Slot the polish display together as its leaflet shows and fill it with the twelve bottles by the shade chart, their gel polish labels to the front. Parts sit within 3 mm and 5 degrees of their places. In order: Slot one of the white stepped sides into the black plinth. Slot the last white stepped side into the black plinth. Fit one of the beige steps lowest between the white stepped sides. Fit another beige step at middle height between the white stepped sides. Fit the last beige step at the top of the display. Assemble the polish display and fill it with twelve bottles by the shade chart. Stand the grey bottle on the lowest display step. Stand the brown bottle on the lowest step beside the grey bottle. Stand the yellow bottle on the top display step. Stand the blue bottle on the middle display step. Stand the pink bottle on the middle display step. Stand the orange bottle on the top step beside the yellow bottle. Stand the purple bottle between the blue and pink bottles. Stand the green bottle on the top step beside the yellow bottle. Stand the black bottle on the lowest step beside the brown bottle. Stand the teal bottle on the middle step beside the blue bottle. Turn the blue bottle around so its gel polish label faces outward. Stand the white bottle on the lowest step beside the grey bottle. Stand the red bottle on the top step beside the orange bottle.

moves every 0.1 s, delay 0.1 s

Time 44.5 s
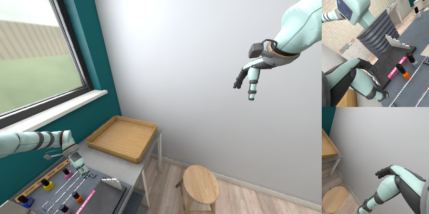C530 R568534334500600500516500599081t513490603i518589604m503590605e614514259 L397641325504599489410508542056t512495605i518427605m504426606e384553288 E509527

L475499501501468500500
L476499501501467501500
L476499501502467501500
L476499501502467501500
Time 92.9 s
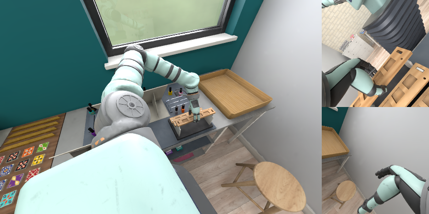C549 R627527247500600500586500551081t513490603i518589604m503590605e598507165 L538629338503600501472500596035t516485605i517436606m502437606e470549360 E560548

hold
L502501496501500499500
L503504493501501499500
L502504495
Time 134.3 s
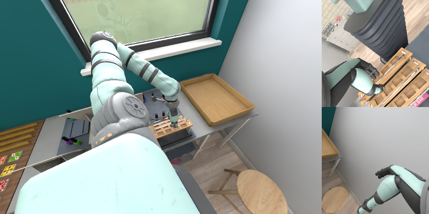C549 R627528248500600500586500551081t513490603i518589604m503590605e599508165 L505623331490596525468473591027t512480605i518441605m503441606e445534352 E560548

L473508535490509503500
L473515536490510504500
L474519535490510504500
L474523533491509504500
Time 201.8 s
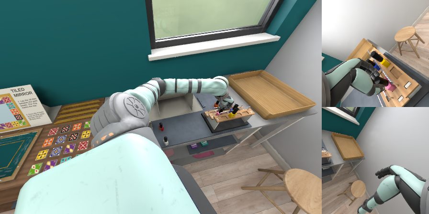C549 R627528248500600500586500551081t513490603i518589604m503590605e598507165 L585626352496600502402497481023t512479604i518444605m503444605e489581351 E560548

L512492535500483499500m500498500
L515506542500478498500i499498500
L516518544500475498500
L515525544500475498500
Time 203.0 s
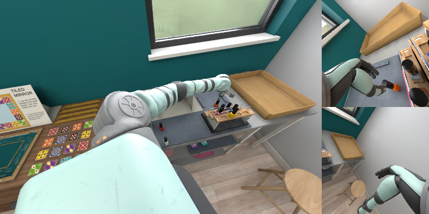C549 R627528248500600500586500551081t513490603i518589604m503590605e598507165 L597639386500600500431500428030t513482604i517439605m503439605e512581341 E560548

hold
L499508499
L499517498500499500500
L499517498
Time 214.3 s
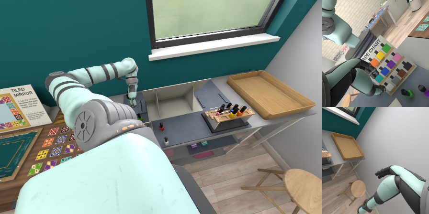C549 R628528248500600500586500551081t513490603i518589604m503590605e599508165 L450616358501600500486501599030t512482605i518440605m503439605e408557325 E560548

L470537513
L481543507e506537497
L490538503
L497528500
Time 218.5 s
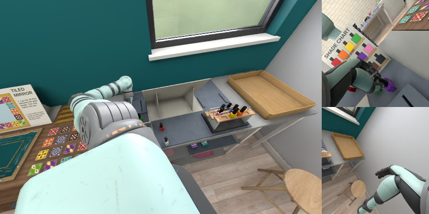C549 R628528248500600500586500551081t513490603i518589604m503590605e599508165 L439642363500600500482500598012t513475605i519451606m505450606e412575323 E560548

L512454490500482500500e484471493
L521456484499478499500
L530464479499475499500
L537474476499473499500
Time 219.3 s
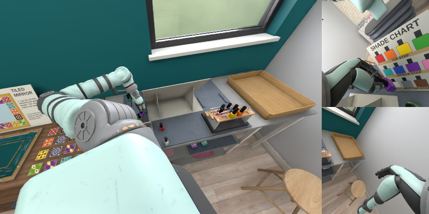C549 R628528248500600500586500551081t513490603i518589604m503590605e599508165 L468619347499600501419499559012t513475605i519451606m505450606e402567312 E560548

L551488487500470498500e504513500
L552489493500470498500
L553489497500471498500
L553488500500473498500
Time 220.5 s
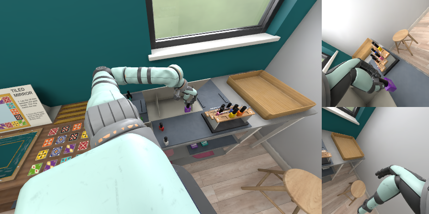C549 R627528248500600500586500551081t513490603i518589604m503590605e599507165 L537606348500600500402500478012t513475605i519451606m505450606e441564351 E560548

L552488505
L553488504
L553488503
L553488503
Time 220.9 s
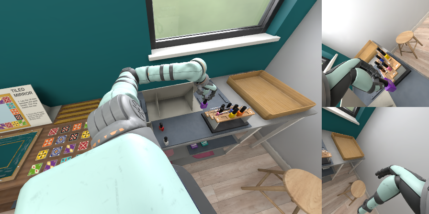C549 R627528248500600500586500551081t513490603i518589604m503590605e599508165 L560602351500600500402500478012t513475605i519451606m505450606e465571356 E560548

L553488503
L553491503
L552497504
L547510504
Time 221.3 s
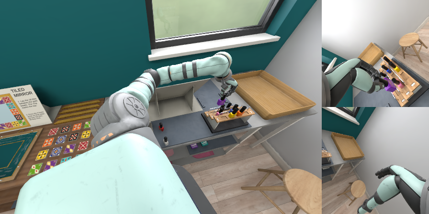C549 R627528248500600500586500551081t513490603i518589604m503590605e598508165 L580600353500600500402500478012t513475605i519451606m505450606e483573356 E560548

L541523502
L528536501
L515544500
L506540500
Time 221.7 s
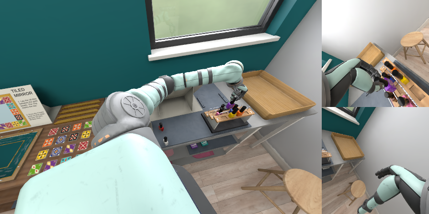C549 R627528248500600500586500551081t513490603i518589604m503590605e598508165 L596615355500600500402500478012t513475605i519451605m505450606e500581348 E560548

L501531500
L499517500
L499506499
hold
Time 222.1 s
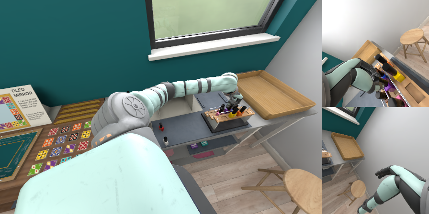C549 R627528248500600500586500551081t513490603i518589604m503590605e598508165 L597624355501600500402501478012t513475605i519451605m505450606e500585346 E560548

hold
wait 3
L498498500
hold
hold
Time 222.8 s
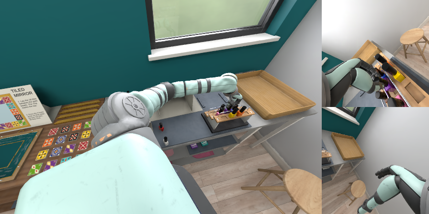C549 R627528248500600500586500551081t513490603i518589604m503590605e598508165 L596624355501600501402501478012t513475605i519451605m505450606e500585346 E560548

hold
L498500499500494501500
L497501499501489502500
L498501499501492501500
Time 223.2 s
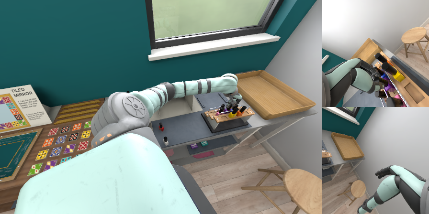C549 R627528248500600500586500551081t513490603i518589604m503590605e598508165 L596625355500600501404500472012t513475605i519451605m505450606e500585346 E560548

L499501499500497500500
L499504499
L499505500
L499504500
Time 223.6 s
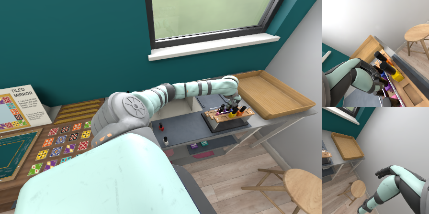C549 R627528248500600500586500551081t513490603i518589604m503590605e598508165 L596627355499600501405499468012t513475605i519451605m505450606e500586345 E560548

L499502499
L499501499
hold
hold
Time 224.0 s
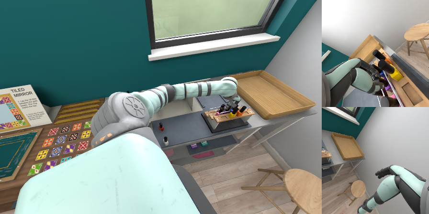C549 R627528248500600500586500551081t513490603i518589604m503590605e598508165 L596628355499600501405499468012t513475605i519451605m505450606e500587345 E560548

L499498499
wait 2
Lt500499500i499500500m499500500
Lt501500500i500501500m500501500
Lt500501500i500499500m500499500
Lt500501500i500499500m501498500
Lt500501500i500498500m500497500
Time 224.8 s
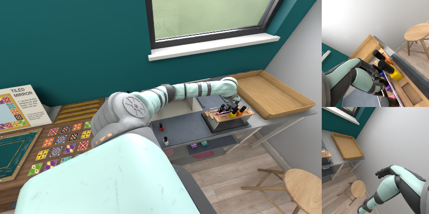C549 R627528248500600500586500551081t513490603i518589604m503590605e598508165 L596628355499600501405499468016t513477606i519449606m504449606e500587345 E560548

Lt500502500i500497500m500497500
Lt500505499i500493499m500494499
Lt500502499i500495499m500495499
Lm499496499
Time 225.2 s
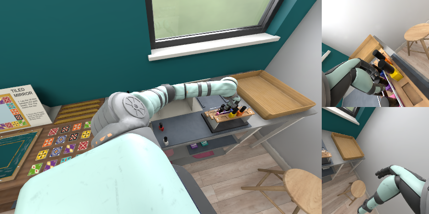C549 R627528248500600500586500551081t513490603i518589604m503590605e598508165 L596628355499600501405499468024t513480605i519444605m505443605e500587345 E560548

L499496500i499498500m499498500
L498487500t500502500i499497500m499497500
L494478499
L477479500
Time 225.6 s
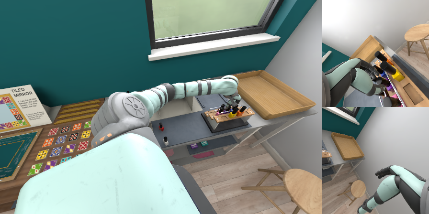C549 R627528248500600500586500551081t513490603i518589604m503590605e598508165 L595624355499600501405499468028t513481605i518441605m503440605e499585346 E560548

L459486501
L450494502e454502511
L447501502
L447505502
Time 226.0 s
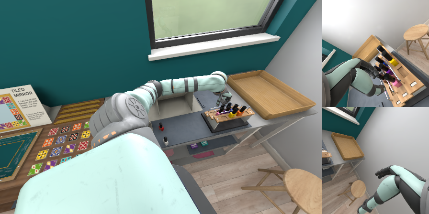C549 R627528248500600500586500551081t513490603i518589604m503590605e599507165 L575621355500600501405500468030t513482605i518440605m503440605e479585351 E560548

L447506502
L448506502
L448507501499499501500
L447507501499492501500
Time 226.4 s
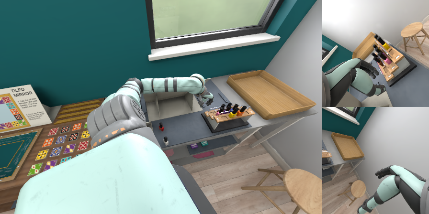C549 R627528248500600500586500551081t513490603i518589604m503590605e599508165 L555623356500600501405500467030t513482605i518440605m503440605e462582352 E560548

L447506501500484500500
L447506501500479500500e457489487
L448506502500476501500e460492485
L448506502500473501500
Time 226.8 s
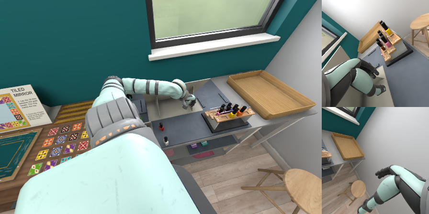C549 R627528248500600500586500551081t513490603i518589604m503590605e599508165 L530627357500600500419500441030t513482605i518440605m503440605e437574346 E560548

L447506501500471500500
L447506501500469500500
L447506502500468501500
L447505502500468501500
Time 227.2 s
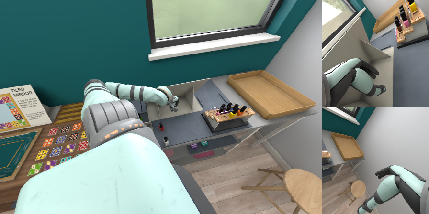C549 R627528248500600500586500551081t513490603i518589604m503590605e599507165 L507630358500600499454499411030t513482605i518440605m503440605e422573336 E560548

L447505501500468501500
L447505501501468501500
L446504502501468501500
L446504501501470501500
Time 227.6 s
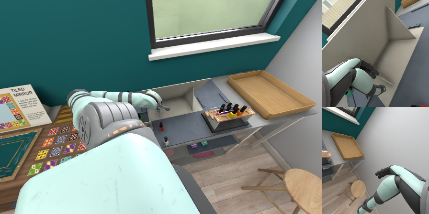C549 R627528248500600500586500551081t513490603i518589604m503590605e599508165 L484632358501600499500499400030t513482605i518440605m503440605e411575322 E560548

L447505501501471501500e481501469
L447506502500473501500e483498471
L449507501500477501500e485497471
L458509501501482501500e489499476
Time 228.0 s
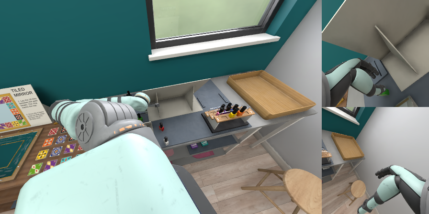C549 R628528248500600500586500551081t513490603i518589604m503590605e599507165 L464635359501600499535499406030t513482605i518440605m503439605e405575312 E560548

L470510500501487501500e494501484
L483507500500493501500
L493502500
hold
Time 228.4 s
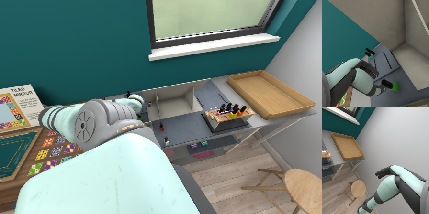C549 R627528248500600500586500551081t513490603i518589604m503590605e599508165 L454639359501600499549499413030t513482605i518440605m503440605e401574304 E560548

hold
L499498499500499500500
hold
hold
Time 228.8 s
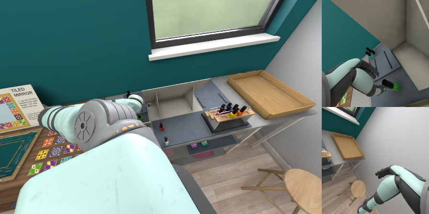C549 R627528248500600500586500551081t513490603i518589604m503590605e599508165 L453639359500600499550499413030t513482605i518440605m503440605e401575304 E560548

L500508499501505500500
L500518499501509500500
L500518499500507500500
L500513499
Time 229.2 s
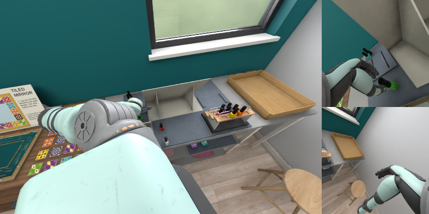C549 R627528248500600500586500551081t513490603i518589604m503590605e599508165 L453644359500600500542500409030t513482605i518440605m503440605e401575304 E560548

L500508499
hold
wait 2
L499499500
Lt500493500i500507500m500506500
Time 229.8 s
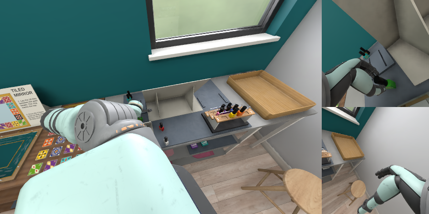C549 R627528248500600500586500551081t513490603i518589604m503590605e599508165 L453647359500600500541500409030t513482605i518440605m503440605e402577303 E560548

Lt501491500i500509501m500510500
L500498499i500509500
Lm500506500
Lt500496500i500505499
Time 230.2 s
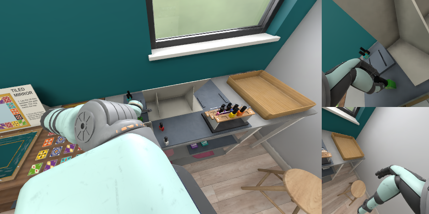C549 R627528248500600500586500551081t513490603i518589604m503590605e599508165 L453648359500600500541500409015t514475605i518447606m503448605e402577303 E560548

Lt500494499i500507499
Lt500491498i500509498m500502499
Lt501489497i500510497
Lt501487496i499510497m501503499
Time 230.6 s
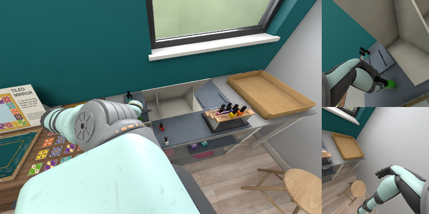C549 R627528248500600500586500551081t513490603i518589604m503590605e599508165 L453647359500600500541500409013t513475605i518449606m503449606e402577303 E560548

Lt501486495i499511496
hold
hold
Lt500497500i498501499m499501500
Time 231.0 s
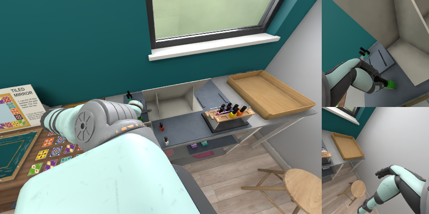C549 R627528248500600500586500551081t513490603i518589604m503590605e599508165 L453648359500600500541500409012t512474605i519449606m504449606e402577303 E560548

Lt500496499i497502498m498501499
L500499499t501494499m498502499
Lt501491498i498504497
Lt502489498i500506498m500502499
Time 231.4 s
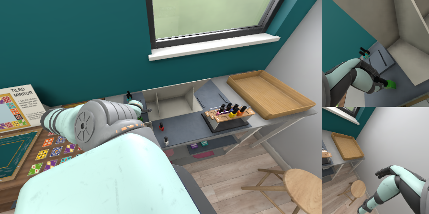C549 R627528248500600500586500551081t513490603i518589604m503590605e599508165 L453648359500600500541500409013t512475605i516448605m502450605e402577303 E560548

L500498499t502488497i501509498m502502499
hold
L501497499
L504488499500503500500t500499499i501503500m501501500
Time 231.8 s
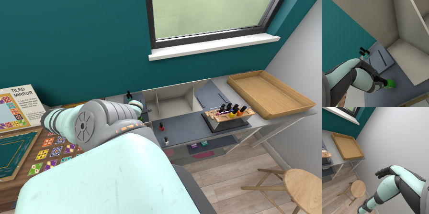C549 R627528248500600500586500551081t513490603i518589604m503590605e599508165 L453648359500600500542500409012t513473605i517448605m503449605e402577303 E560548

L510478498500507500500t500498499i501505499e497486507
L524474495500513500500t500497498i501507499m500502500e500484515
L539474493500520500500t500494498i500509498m500503500
L547478493500524500500t501491497i499509497m499504499
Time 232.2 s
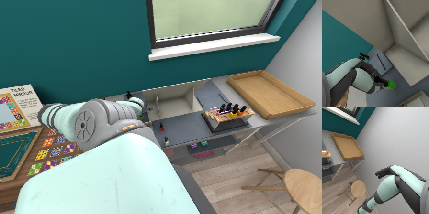C549 R628528248500600500586500551081t513490603i518589604m503590605e599508165 L459640358500600500531500405014t512475605i519449606m504449606e402572307 E560548

L550482492500527500500t501489497
L552483492500529500500e517491535
L552484492500531500500e519487537
L551484492499532500500e523486536
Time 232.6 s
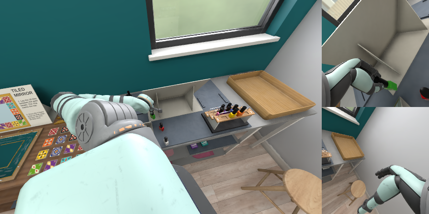C549 R628528248500600500586500551081t513490603i518589604m503590605e599508165 L484631355499600501485500401012t512475604i519451606m503451606e410568324 E560548

L551484491499533500500e525484535
L550485491500534499500e528482533
L548485492500534499500e528481530
L548485492499534499500
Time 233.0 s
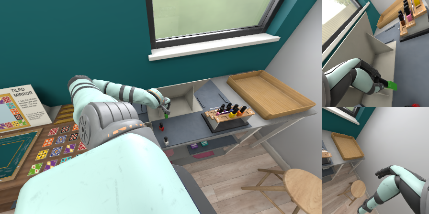C549 R627528248500600500586500551081t513490603i518589604m503590605e599508165 L506625352498600501439500421012t511475604i519451606m503451606e422561339 E560548

L548485492499534500500
L548484493499533500500
L547484493499533499500
L548485493499533499500e535513516
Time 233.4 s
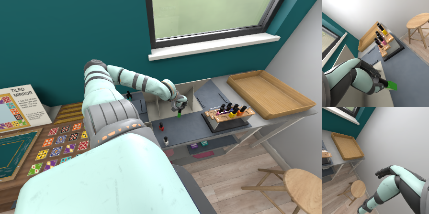C549 R627528248500600500586500551081t513490603i518589604m503590605e599507165 L524620349497600501411498455012t511475604i519451606m503451606e433555348 E560548

L549485493500533499500e539523514
L551484493500534499500e545525513
L552483492499533499500
L552483491499532499500
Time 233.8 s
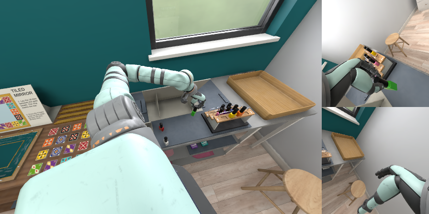C549 R627528248500600500586500551081t513490603i518589604m503590605e599508165 L549614347498600502401498510012t511475604i519451606m503451606e457566356 E560548

L552484491500531499500
L552485491500528499500
L551487491500526499500
L548497491501524499500
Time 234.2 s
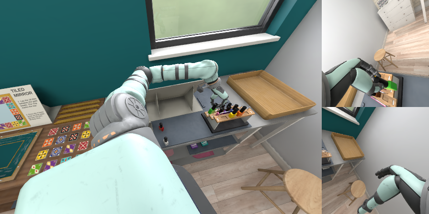C549 R627528248500600500586500551081t513490603i518589604m503590605e599508165 L572608343499600501415499553012t511475604i519451606m503451606e485571356 E560548

L543508492501520499500
L525518495501511500500
L507524498501504500500
L498517500501500499500
